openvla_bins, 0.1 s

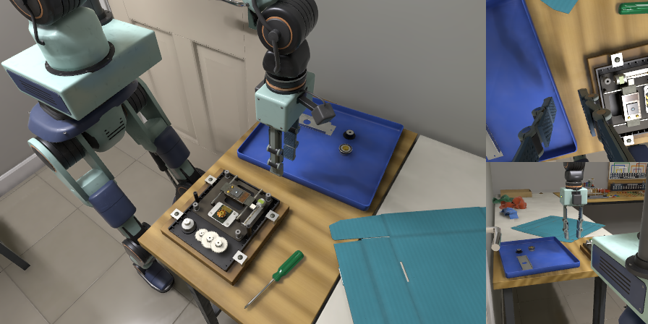R 81 -8 655, 7 65 75, -57 65 -51, 38. Base. Camera 585, -6 -65 -75

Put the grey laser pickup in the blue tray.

112 136 123 128 129 129 70 128 128 128
